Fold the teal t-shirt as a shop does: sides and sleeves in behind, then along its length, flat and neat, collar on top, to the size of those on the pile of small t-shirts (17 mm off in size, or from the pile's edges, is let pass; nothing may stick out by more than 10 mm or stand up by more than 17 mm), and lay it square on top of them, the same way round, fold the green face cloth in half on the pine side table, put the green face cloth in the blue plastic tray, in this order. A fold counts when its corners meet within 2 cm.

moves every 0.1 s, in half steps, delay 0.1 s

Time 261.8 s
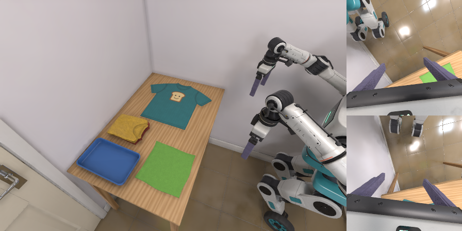C548 R623663449500600500431500428128e691626454 L583661349500600500431500428128e622614288

hold
B500500502
B501500508
B503500516
B504500524
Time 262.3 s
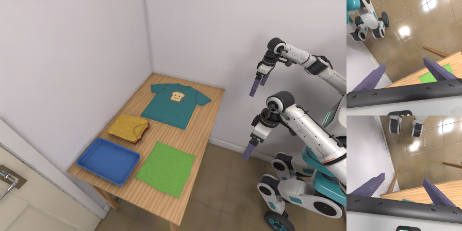C548 R621663448500600500432500427128e690626454 L583661347500600500432500427128e623614287

R499500499 B505500531
L500500497 B506500538
B507500545
B508501552
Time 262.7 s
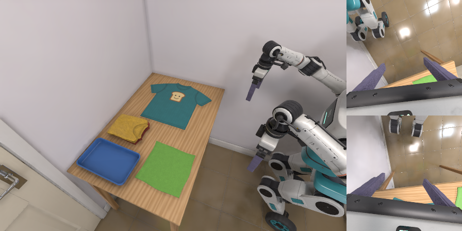C548 R612663438500600500440500420128e681626452 L584661335500600500440500420128e629614280

R499500499 B510501558
B510501563
L500500500 B511500568
L501500499 B511500572
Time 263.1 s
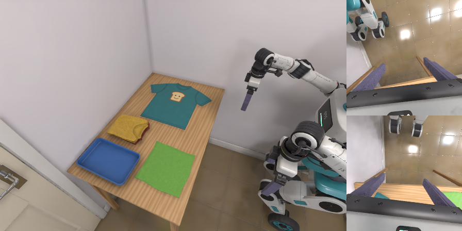C548 R597663420500600500455500411128e663626446 L589661313500600500455500411128e642614268

L501500499 B512501576
B513501578
B513501580
R500500500 B513501581
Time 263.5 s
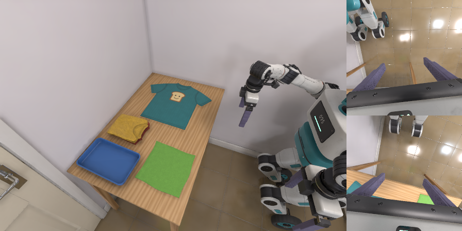C548 R584663393500600500477500403128e642626434 L601661287500600500477500403128e663614256

B513501582
B513501582
B513501581
B512501579
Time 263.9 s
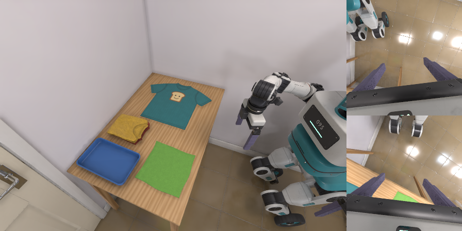C548 R577663362500600500502500400128e623626416 L621661263500600500503500400128e688615249

B512501576
B512501573
B511501569
B510501565
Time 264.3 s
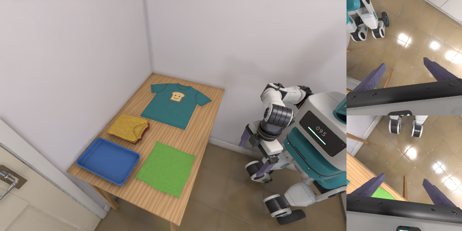C548 R578663332500600500525500403128e610626395 L643661247500600500525500403128e712615248

B509500559
B509500553
R499500501 L499500501 B508500547
B506500541
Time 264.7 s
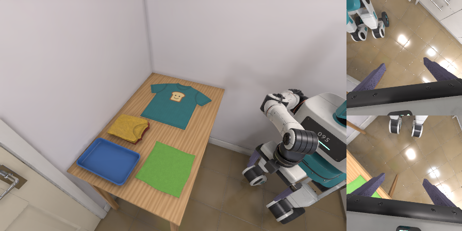C548 R582663312500600500540500408128e604626378 L660661238500600500540500408128e731615251

B505500533
L499498501 B504500526
R499500501 B503500518
R497500503 L497500500 B502500510
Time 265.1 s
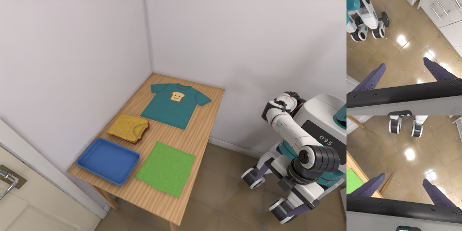C548 R587663300500600500550500413128e601626367 L672661234500600500550500413128e741614255

B502500502
B506500493
B513500482
B522500472
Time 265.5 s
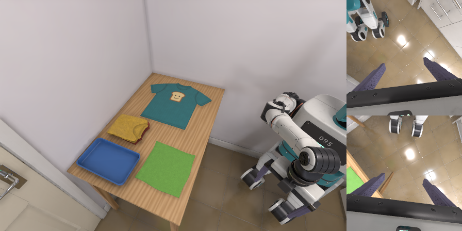C548 R587662299500600500551500414128e600626366 L672661234500600500551500414128e741614255

R497502500 B530499463
L497502500 B536498454
R499502501 L496500501 B542498446
B548498439
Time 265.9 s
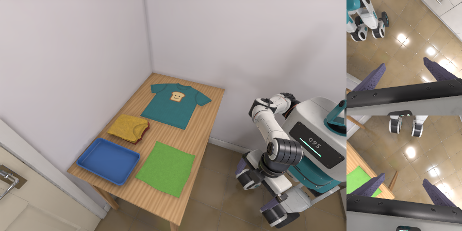C548 R565662306500600500539500408128e589626370 L641661231500600500539500408128e717614244

R499502501 B553497433
B556496428
B559496424
B561496422
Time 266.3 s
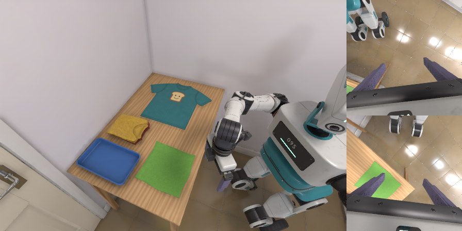C548 R533663325500600500519500402128e570626382 L591661235500600500519500402128e670614232

R499500501 B561495421
L499500501 B561495422
B559495423
B557496426
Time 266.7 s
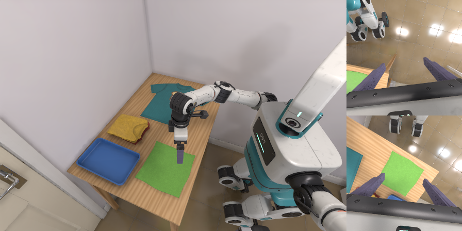C548 R502663354500600500495500400128e552626400 L537661252500600500495500400128e613614231

B554497431
R501498499 B549497437
B544498443
B538498451
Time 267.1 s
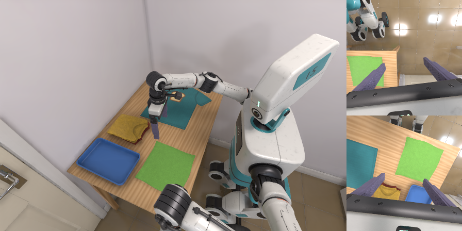C548 R481663383500600500474500403128e539626419 L495661277500600500474500403128e563613241

L503500497 B532499460
R501500499 B524499469
B516500478
B508500489
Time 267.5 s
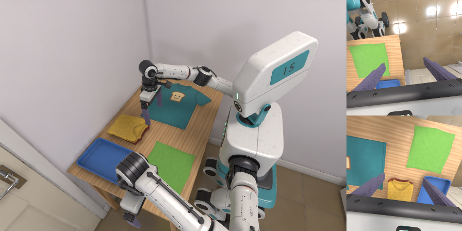C548 R473663401500600500463500407128e534626432 L474661294500600500463500407128e535614252

R500498497 L503498497
hold
hold
hold
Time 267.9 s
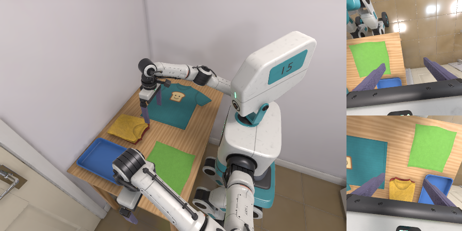C548 R472662403500600500462500407128e533626433 L473661295500600500462500407128e531614253

hold
hold
hold
B500500495
B499500486
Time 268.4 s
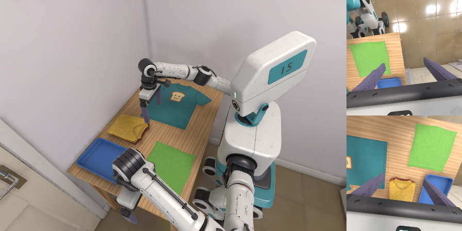C548 R472663403500600500462500407128e534626433 L472661295500600500462500407128e531614253

B499500475
R501500501 B499500465
L499500501 B498500456
B498500448
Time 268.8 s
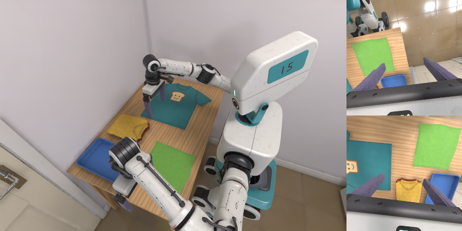C548 R475662411500600500456500410128e539626437 L468661304500600500456500410128e524614258

R501500501 L500500503 B498500440
L500500503 B497500434
B497500429
B497500425
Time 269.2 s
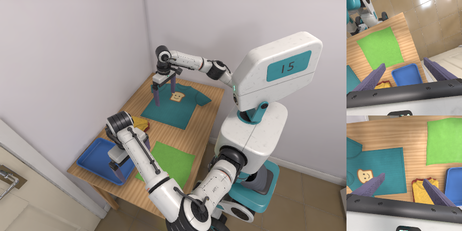C548 R489663434500600500438500421128e554626445 L460661330500600500438500421128e507614272

B497501422
B497501421
L500500500 B497500422
R501500501 B497500423
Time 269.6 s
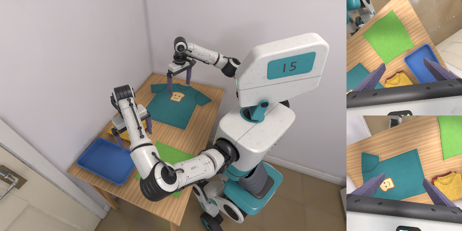C548 R510663456500600500421500438128e576626451 L457661362500600500421500438128e489614294

R501500501 B497500425
B497500429
B498500435
B498500442
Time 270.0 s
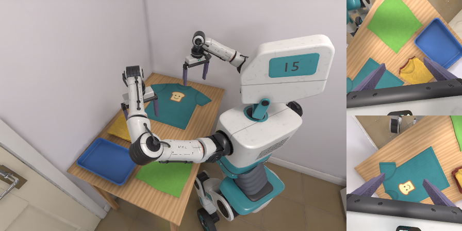C548 R534663471500600500410500457128e598626453 L462661392500600500410500457128e477614319

R499500499 B498500449
B498500458
L499500499 B499500467
L499500499 B499500476
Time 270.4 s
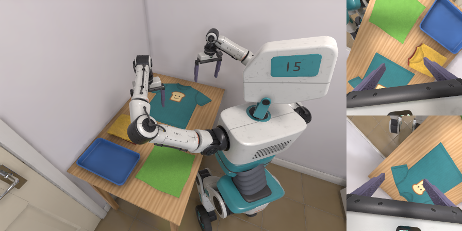C548 R551663478500600500404500471128e613626450 L468661411500600500404500471128e473614337

R497500500 L499500499 B499500486
L500500497 B500500497
B499500509
B497500521
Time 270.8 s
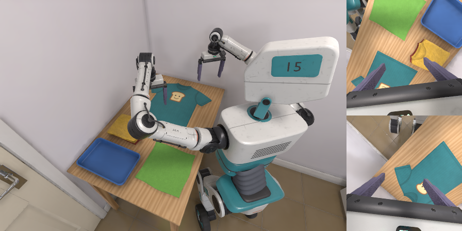C548 R555662479500600500403500474128e616626449 L470661414500600500403500474128e472614342

L499500499 B495500532
R497498497 L499500496 B493500542
B491500551
R499500499 B490500560
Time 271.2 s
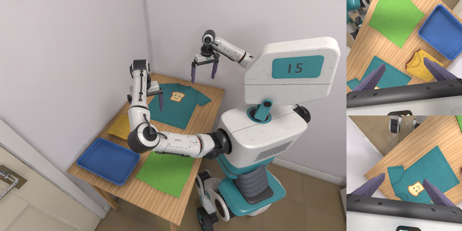C548 R542663472500600500407500464128e608626448 L465661397500600500407500464128e474614329

B489499567
L499500499 B488499572
B488499575
R499500499 B488499576
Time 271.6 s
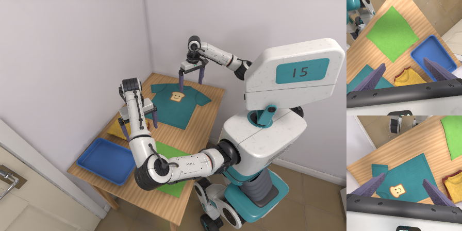C548 R522663453500600500416500445128e592626444 L462661364500600500416500445128e484614300

B488499576
B488499574
B488499570
B489500565
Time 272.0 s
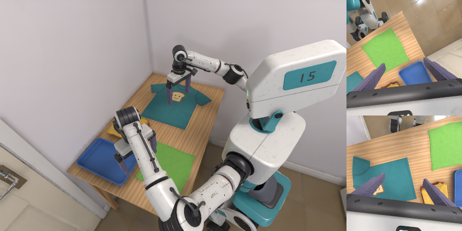C548 R504663429500600500431500427128e574626436 L466661328500600500431500427128e503615271

B491500558
B492500549
R500500503 L500500503 B494499538
B496499527
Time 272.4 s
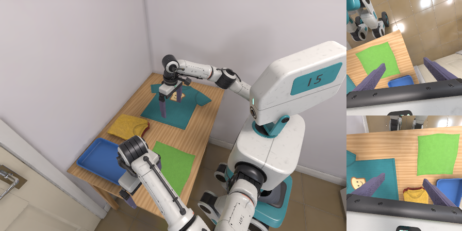C548 R495663409500600500444500417128e562626426 L474661303500600500444500417128e522615252

R500500503 B497500516
R501500504 L498500504
R501500501
hold
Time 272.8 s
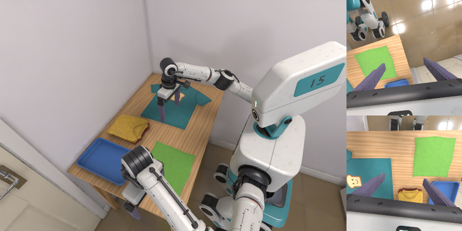C548 R494662404500600500448500415128e559626424 L477661298500600500448500415128e528614247

hold
hold
hold
hold
R500502500e500496508 L500502500e499496496
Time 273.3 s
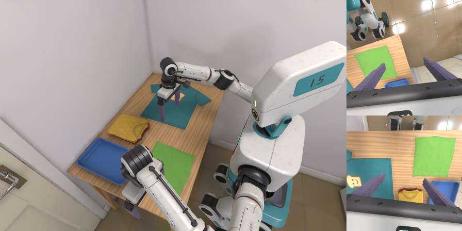C548 R494663404500600500448500415128e559626424 L477661298500600500448500415128e528614247

Re500494514 Le497492494
Re500492514 Le497492494
Re500490514 Le496490493
Re500488517 Le497488491
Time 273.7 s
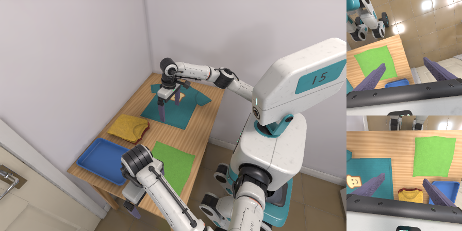C548 R494663404500600500448500415128e559625426 L477661298500600500448500415128e528613246

Re500488520 Le496486490
Re500486520 Le496484490
Re500484520 Le496482490
Re498482518 Le495482489
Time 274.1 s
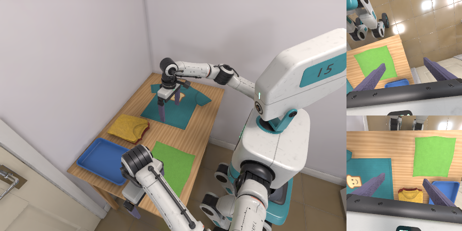C548 R494663404500600500448500415128e559622430 L477661298500600500448500415128e527609244

Re500482517 Le495480489
Re500482517 Le493482490
Re501482516 Le495482491
Re500480514 Le495482491
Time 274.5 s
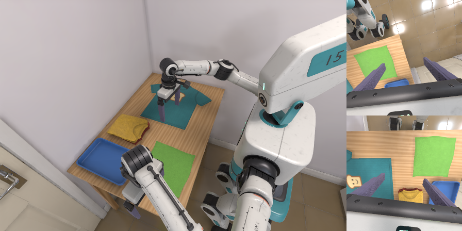C548 R494663404500600500448500415128e559618434 L477661298500600500448500415128e525605242

Re500480514 Le495482491
Re501480513 Le495480491
Re500480511 Le496480493
Re500482508 Le496482493
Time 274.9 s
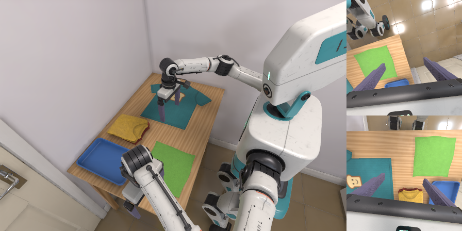C548 R494663404500600500448500415128e559613437 L477661298500600500448500415128e524601240

Re500484508 Le496484496
Re501486507 Le496486496
Re500488506 L500498500e497488497
R500498500e500488503 Le497490497
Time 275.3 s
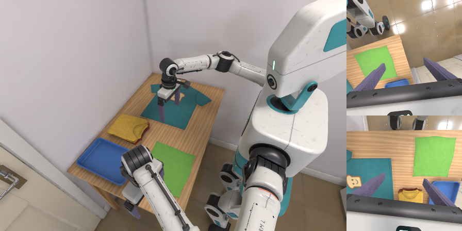C548 R494663404500600500448500415128e559610438 L477661298500600500448500415128e523597239

Re500490503
R500498500
hold
hold
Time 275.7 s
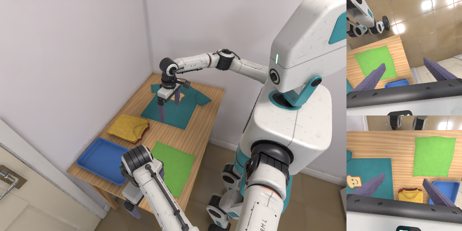C548 R494663404500600500448500415128e559608439 L477661298500600500448500415128e523595239

hold
hold
hold
R508502520500512500494
R517506541500522500488
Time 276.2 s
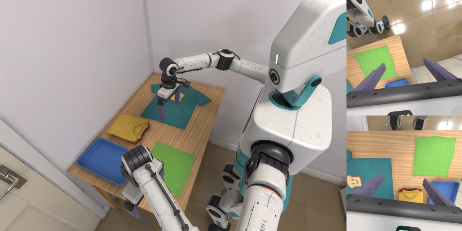C548 R494663405500600500447500415128e559608439 L477661298500600500448500415128e523596239

R521508557500526500500
R524508563500528500482
R527508569500528500500
R529510574500526500494
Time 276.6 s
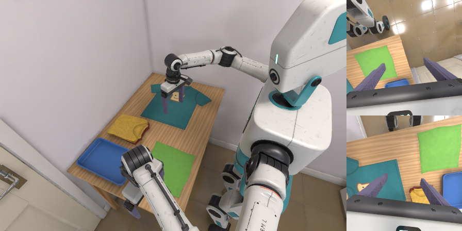C548 R499664417499600500431500428110e565609448 L477661298500600500448500415128e523596239

R531510581499526499500
R533510587500526497494
R536510590501526499500
R536512590500528500494
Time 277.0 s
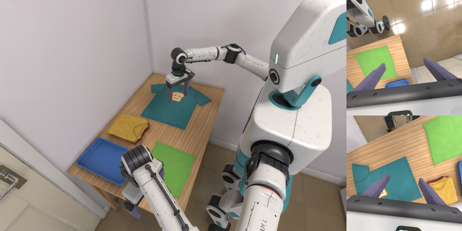C548 R505666433500600500419500441098e574611460 L477661298500600500448500415128e523596239

R536512593500528500500
R536512596500526500493
R536514596501526499500
R537514594501526499494
